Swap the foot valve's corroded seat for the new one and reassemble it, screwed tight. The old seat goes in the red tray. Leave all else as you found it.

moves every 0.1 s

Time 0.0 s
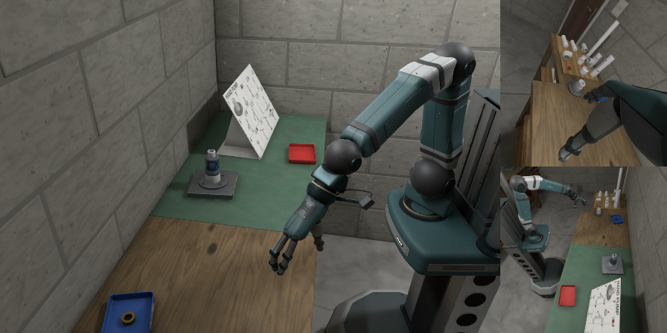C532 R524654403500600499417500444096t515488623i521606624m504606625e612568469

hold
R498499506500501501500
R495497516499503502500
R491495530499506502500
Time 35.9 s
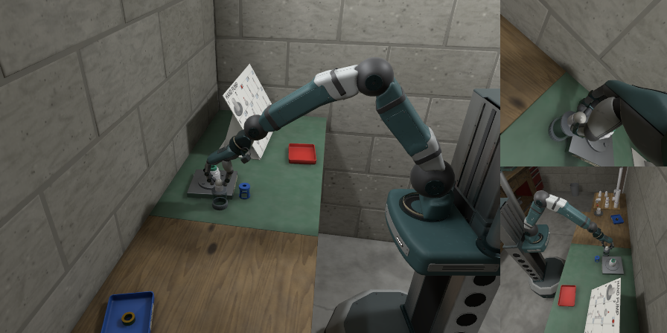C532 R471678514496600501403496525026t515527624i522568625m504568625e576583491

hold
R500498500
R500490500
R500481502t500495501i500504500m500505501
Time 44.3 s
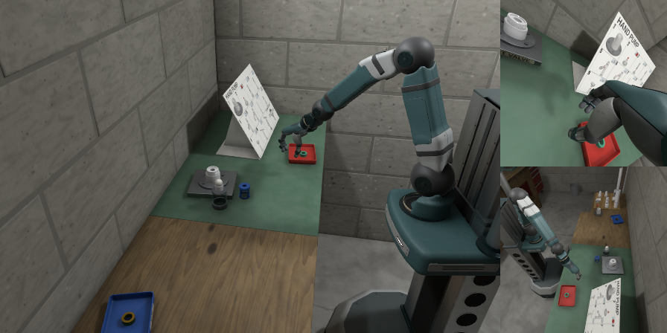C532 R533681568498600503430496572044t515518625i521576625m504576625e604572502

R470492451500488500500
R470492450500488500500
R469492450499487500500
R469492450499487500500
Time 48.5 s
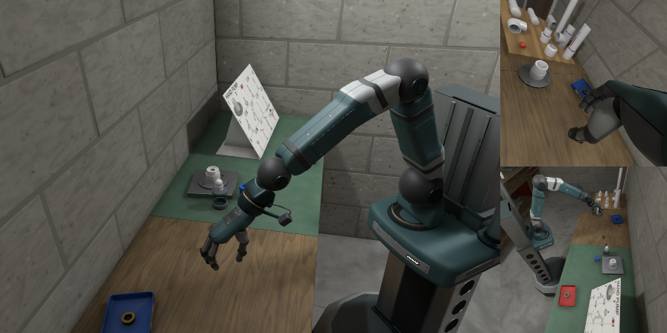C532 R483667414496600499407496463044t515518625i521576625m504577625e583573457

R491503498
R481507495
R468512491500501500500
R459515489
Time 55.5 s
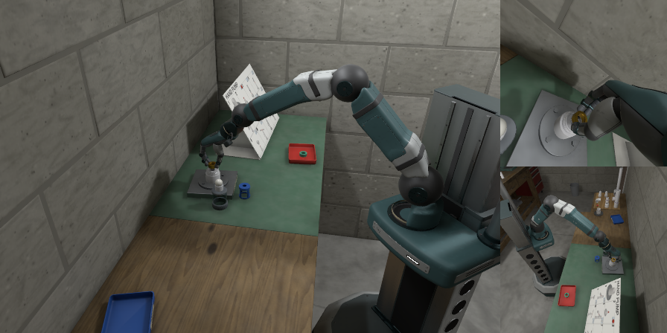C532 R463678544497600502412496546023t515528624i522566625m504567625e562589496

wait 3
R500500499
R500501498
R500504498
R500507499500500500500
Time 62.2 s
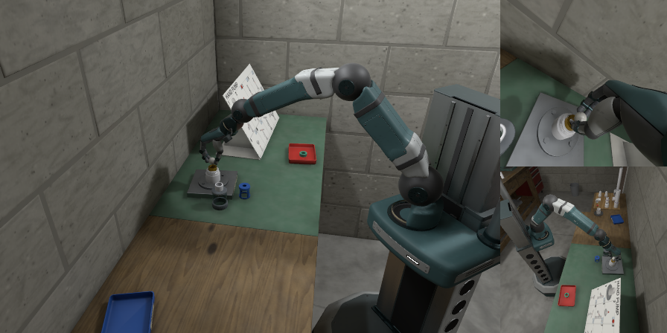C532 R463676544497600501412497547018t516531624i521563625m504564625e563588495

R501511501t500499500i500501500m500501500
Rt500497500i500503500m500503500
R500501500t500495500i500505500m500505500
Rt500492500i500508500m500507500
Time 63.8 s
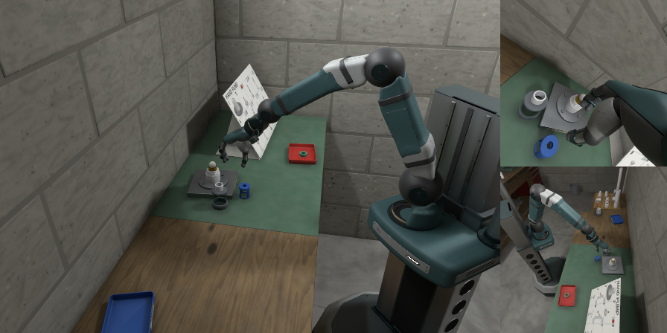C532 R485671532496600502412496547054t515513624i521581625m504581625e582574486

R523528488
R511529494
R504523498
R501513499
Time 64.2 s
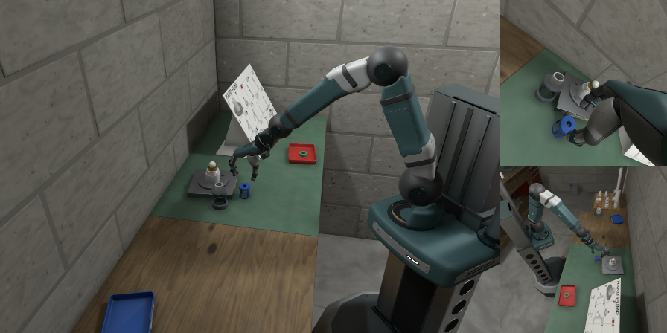C532 R492682529497600502412496547054t515512624i521581625m504581625e581574486

hold
hold
hold
hold
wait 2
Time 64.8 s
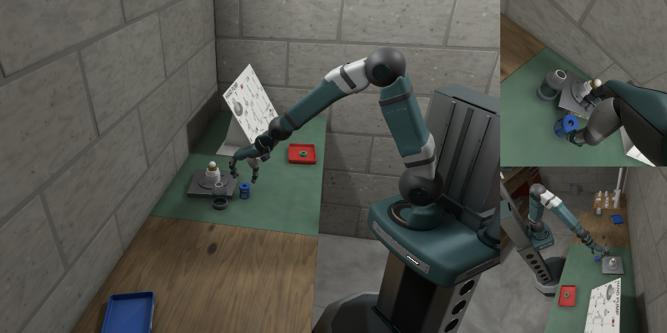C532 R492683529497600502412496547054t515512624i521581625m504581625e581575486

R500511500t500504500i500498500m500499500
R500521500t500510499i500494499m500497499
R500522501t500506500i500497500m500498500
R500516500t501514498i499491499m500494499
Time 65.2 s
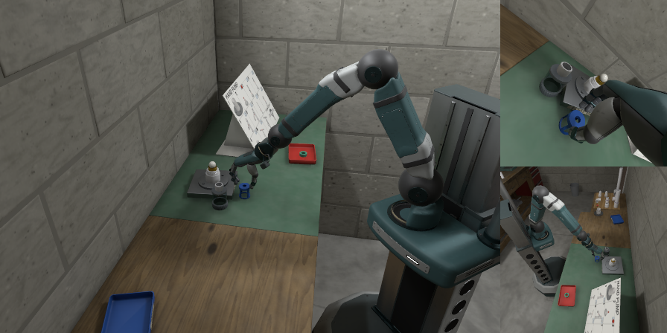C532 R492689529497600502412497547044t515519624i521577625m504579625e577577488

R501509500t500503500i500496500m500490500
R500503500t500502500i500496500m500495500
Rt499496501i500502501m500500501
Rt501511498i500494499m500499499
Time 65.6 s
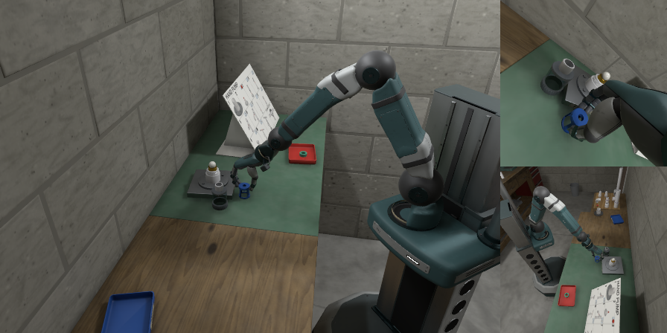C532 R492692529497600502412496547038t515521624i521574625m504574625e576578489

Rt502524494i499486497m500494498
Rt503533489i499478494m500488496
R500498500t503530489
R500491500i499478494m501487496
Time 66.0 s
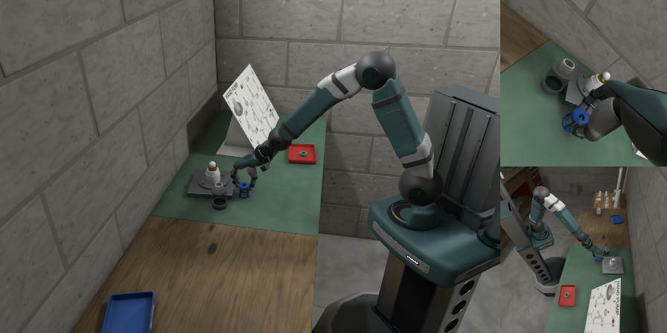C532 R492691529497600502412497547032t516526624i521572625m503572625e576578489

R500481500
R500468500t502528490i499480495m501489497
R499459500t501526491i499482495
R496455502t501524493i500484496m500491498
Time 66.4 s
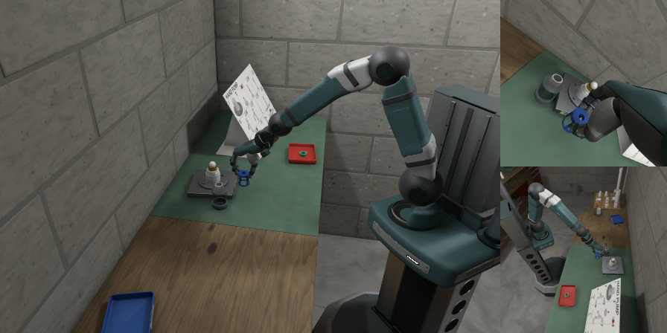C532 R491676529497600502412496547032t515525624i521572625m504572625e582574485

R490456505t501521494i500485497
R478465511t501520494i499486497m501492498
R468475517t501518495i499487497
R461487520t501517495i499489497m501493498
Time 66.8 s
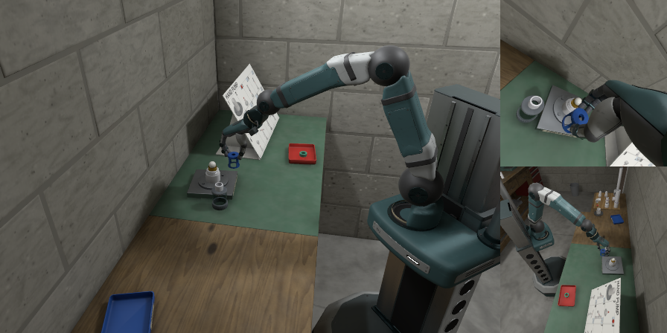C532 R481663535497600502412497547033t515524624i521572625m504572625e582574485

R459496521t501516496
R462501520t501517496
R468502517t501520494i499487497
R478505512t502522494i499486497m500492498
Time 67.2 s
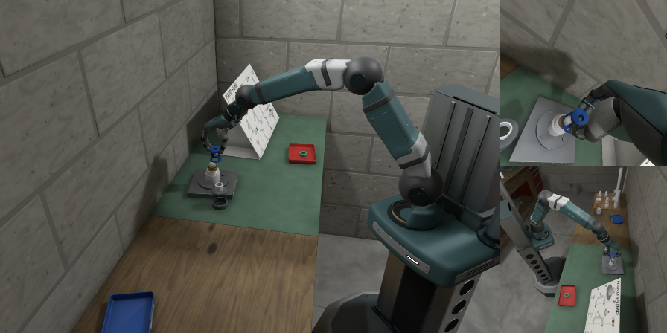C532 R466663543498600501412497547033t515524624i521572625m504572625e569582492

R486507507
R494505503t502523494
hold
R500500500t502522494
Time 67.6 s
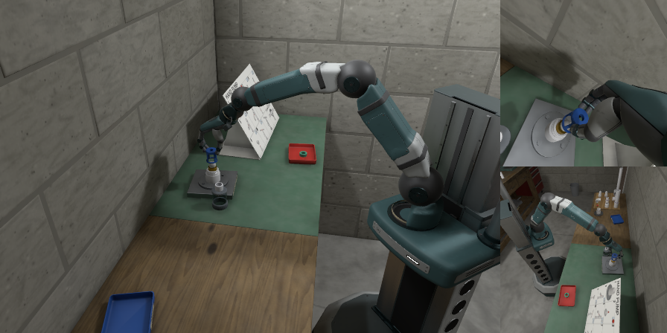C532 R463665544497600502412497547032t515525624i521572625m504572625e566585494

Rt502521494i499487497
Rt502519495m501493498
Ri499488497
Rt502518495
hold
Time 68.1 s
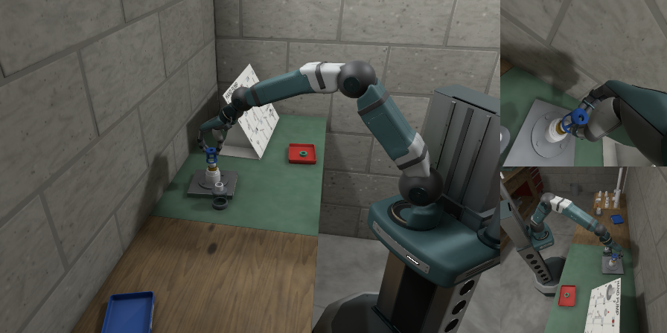C532 R463665544497600502412496547033t515524624i521572625m504572625e566585494

hold
R501500499
R501501498
R501507498
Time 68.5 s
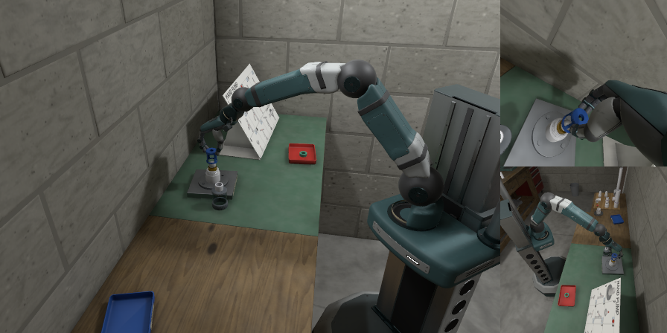C532 R463665544497600502412496547033t515524624i521572625m504572625e566585494

R500513499
R500516500
R500515500
R500511500
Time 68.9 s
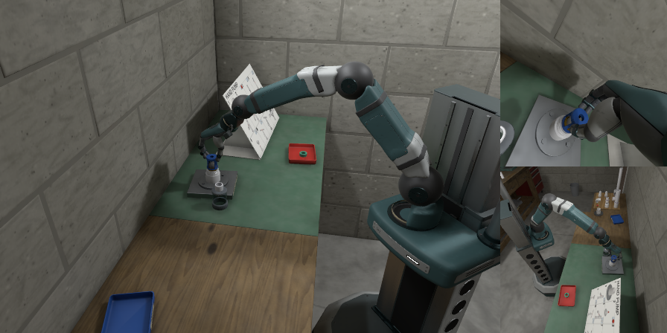C532 R464671544497600502412496547033t515524624i521572625m504572625e565586494

R500508500
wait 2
Rt501520495
hold
Rt501515496i500490498m500495498
Rt500505499i500497499m500498499
Rt500499500i500501500m500501500
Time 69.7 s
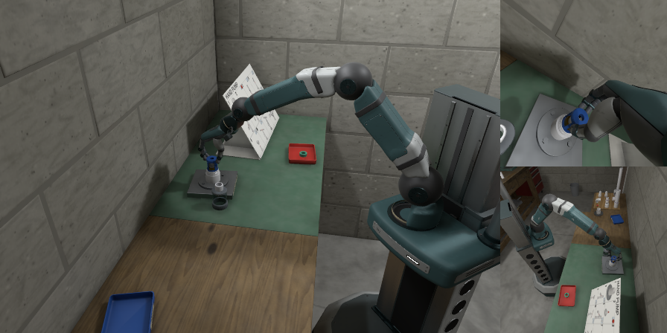C532 R464673544497600502412496547034t515524624i521573625m504573625e564587495

Rt500497500i500503500m500503500
Rt500495500i500505500m500505500
Rt500490500i500508500m500508500
R500499500t500492500i500505500m500505500
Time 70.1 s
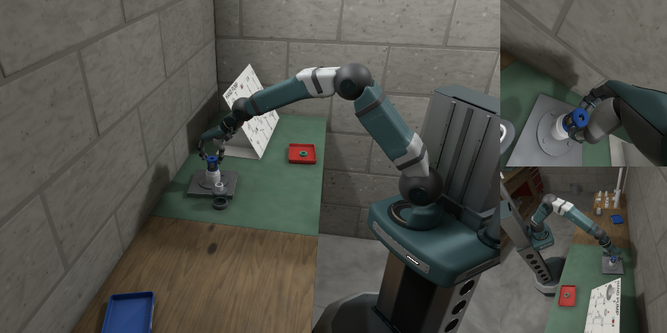C532 R464673544497600502412497547048t515516624i521579625m504579625e564587495

R500491500t500495500i500502500m500502500
R500483499t500495500i500504500m500504500
R502481493500499500500t500494500i500506500m500506500
R505484484500498500500
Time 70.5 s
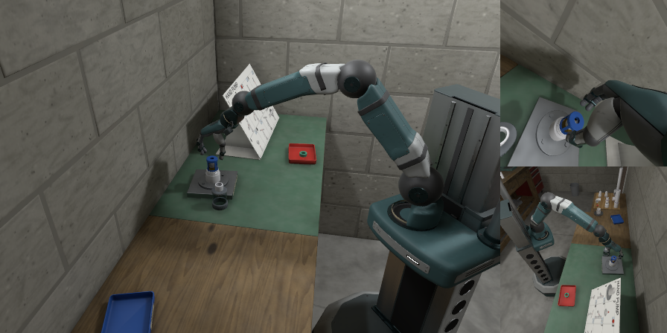C532 R464667542497600502411496546060t515510624i521585625m504585625e566585493

R508491472500496500500
R510497462500495500500
R511500457500494500500t500499500
R511503457500493500500
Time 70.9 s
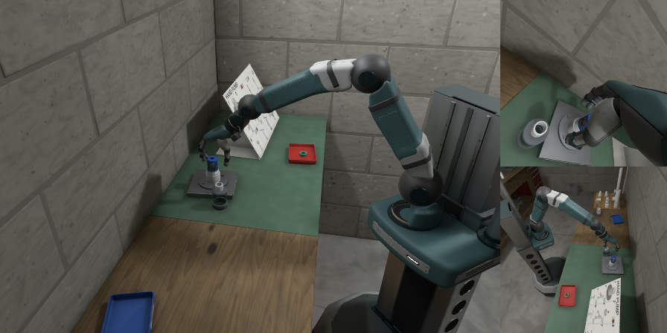C532 R468665528496600502408496540063t515508624i521586625m504586625e572579487

R510511462500494500500
R508518469499495500500
R504520481
R501518492
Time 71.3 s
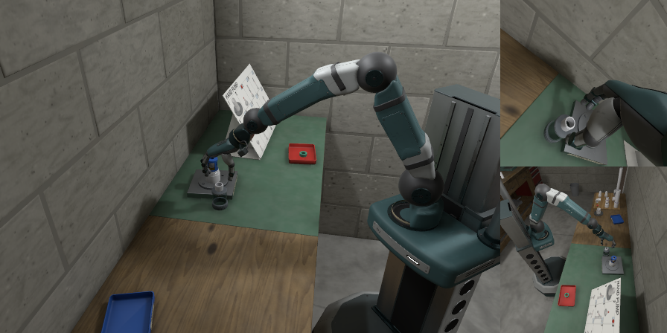C532 R471673515496600501406496533064t515507624i521586625m504586625e574577483

R500511497
hold
hold
hold
hold
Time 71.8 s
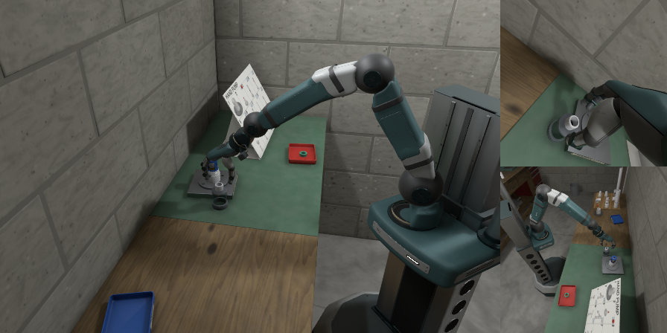C532 R471674514496600501406496533064t515507624i521586625m504586625e573578483

hold
hold
R500510501
R500520501t500501500i500499500
R500527501t501507500i500495500m500498500
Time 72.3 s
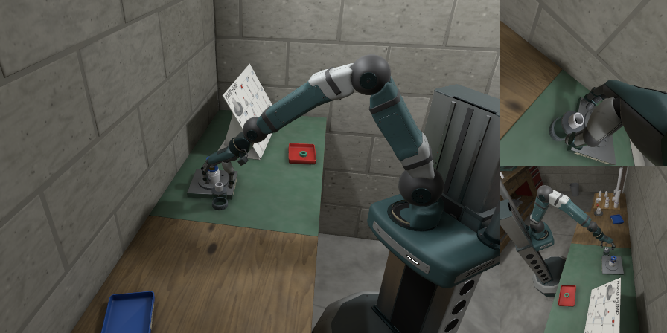C532 R471680514496600501406496533063t515508624i521586625m504586625e571579483

R500527501t500505500m500495500
R500522500
R500514500t500508500i500494500
R500507500t500504500i500495500m500496500
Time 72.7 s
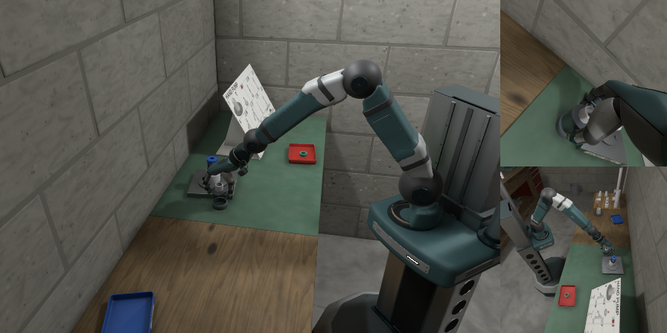C532 R471688514496600501406496533050t515516624i521579625m504581625e567582485

Rt500504500i500495500m500495500
Rt500498500i499500500m500495500
Ri500501500m500495500
Rm500498500
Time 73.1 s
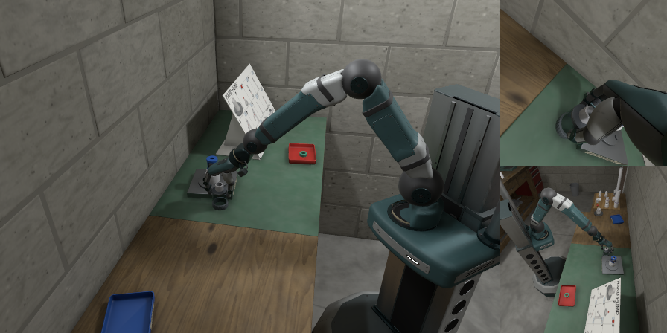C532 R471689514496600501406496533048t515514624i521578625m504576625e566582485

Rt501513498i500492499m500497499
R500498500t502527495i499483497m500493498
R500490500t503534491i499478495m501489497
R500480500t502532491
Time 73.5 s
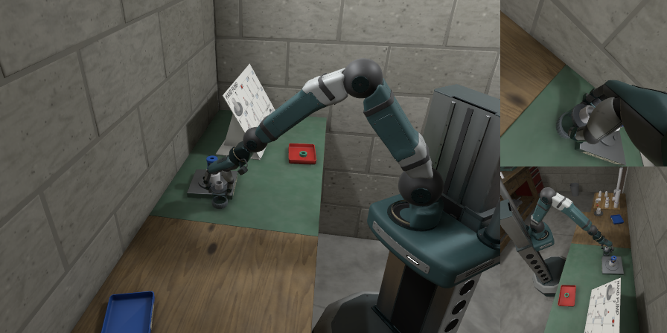C532 R471686514496600501406496533042t516518624i521576625m504576625e567582485

R501467500t502533490i500477494m501486496
R500457501
R499452502t502532491i499478495m500487497
R498453506500501499500t502529492i498480496m500488497
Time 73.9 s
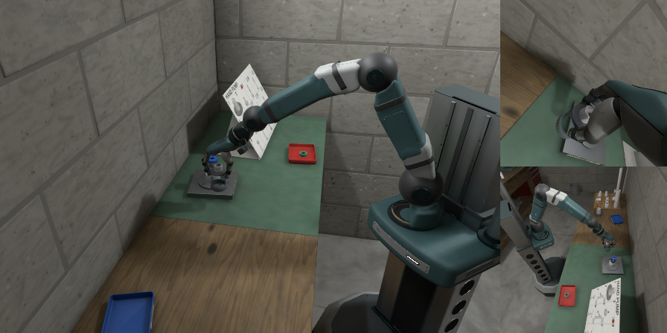C532 R471667515496600501406496533042t515518624i522575625m504575625e575577482

R495458517500503499500t502527493i498483496m500490497
R492466529500504500500t502523495i499485497m500491498
R489480539500506500500t502520496i500486498m501492498
R488491545500507500500t502519496i500488498
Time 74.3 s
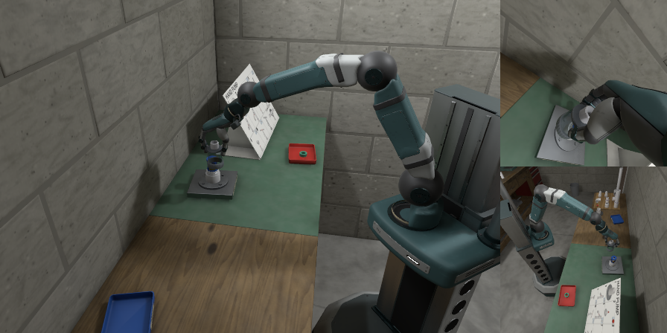C532 R467655528497600501409497540043t515517625i521575626m504575625e575577485

R489499544500506500500t502518497m501493499
R491502539501505500500t501517497i499489498
R493505528501504501500t501519496i499488497m500492498
R496507517t501520496
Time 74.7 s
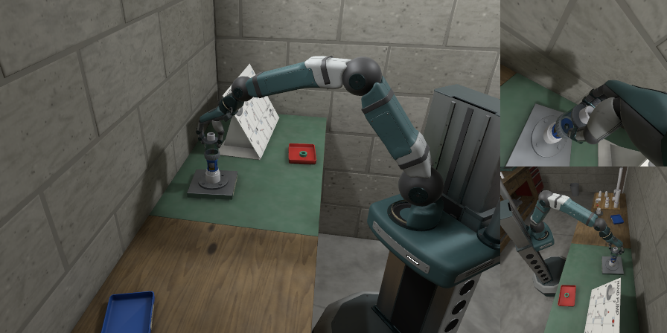C532 R463656543497600501412496546043t515517624i521575625m504575626e569583492

R499505508
Rt502523495i499486497
Rt502525494i499485497m500491497
Ri499484497
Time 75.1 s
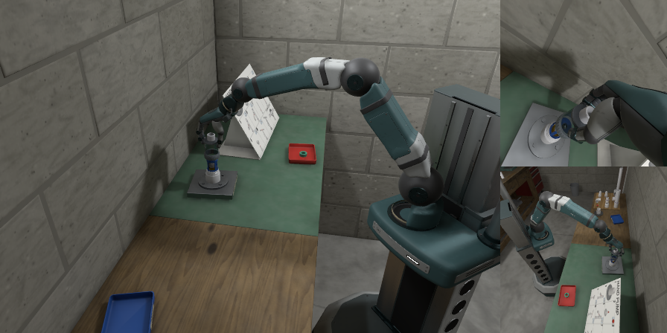C532 R463657544497600502412496547043t515517624i521575625m504575625e568584493

hold
hold
hold
R500508500
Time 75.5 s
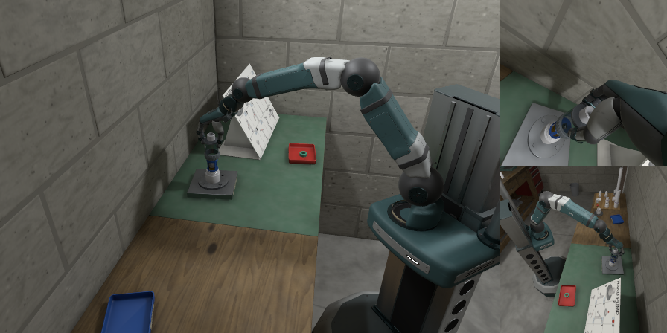C532 R463658544496600502412496547042t515517624i521575625m503575625e568584493

R500516500
R500522500
R500523500
R500521500
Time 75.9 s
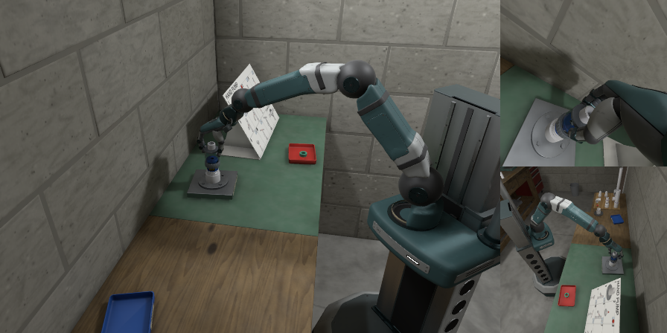C532 R463666544497600502412496547042t515517624i521575625m503575625e566585494

R500518500
R500513499
R500509499
R500504500
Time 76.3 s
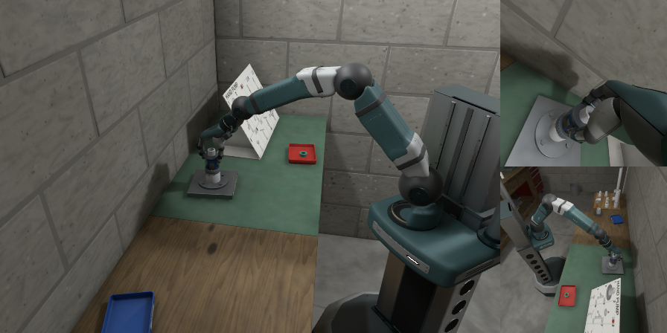C532 R463672544496600502412496547042t515518624i521575625m503575625e564587495

Rt501524495i500485497
hold
hold
R501502502492512505500
R502502503485523510500
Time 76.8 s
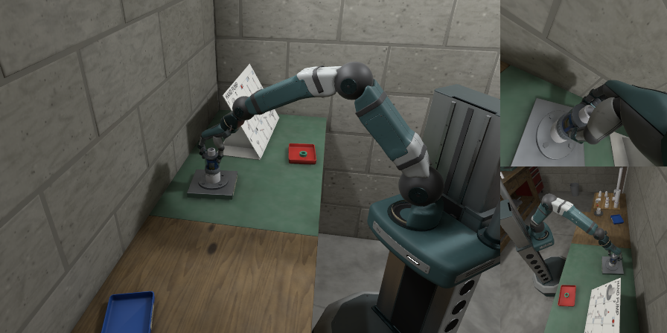C532 R463672544491599495418495557043t515517624i522575625m504575625e565587495

R504502503483527513500
R504502503483527516500
R505502502484526518500
R505503501485524520500
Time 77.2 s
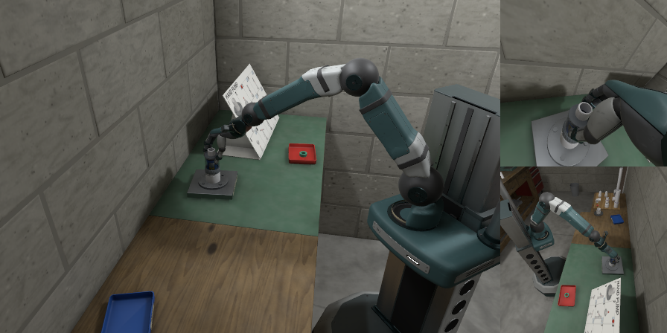C532 R463672545462591480447496585043t515517624i522575626m504575624e568584494

R505503501486522524500t502525494i499484496
R505503500488519525500
R504499500492512516500
R502496500
